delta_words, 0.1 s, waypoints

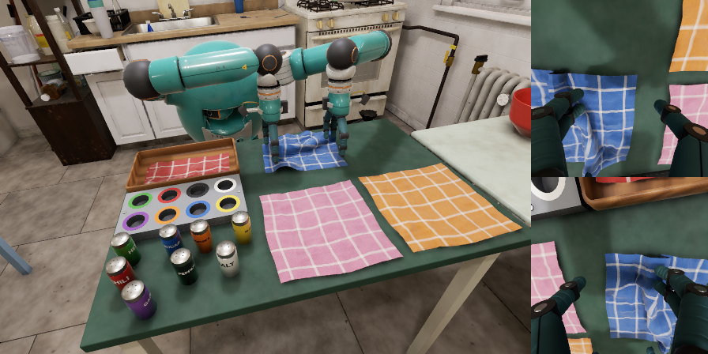R -7 415 664, 0 100 -8, -11 8 99, 95, tips 0 -56 146, 12 56 147, -12 56 146. L 175 417 683, 1 100 -8, 9 -8 -99, 98, tips 0 58 145, 12 -57 147, -12 -57 147. Base. Camera 480, -4 61 79, 100 6 0

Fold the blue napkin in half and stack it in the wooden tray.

R right 3 down 2 near 31 tipaway 2 ccw 1 open 1t500500499i500500500m500500500 L right 2 down 2 near 35 tipnear 2 ccw 1 open 1t500500501i500500500m500500500 B500501500
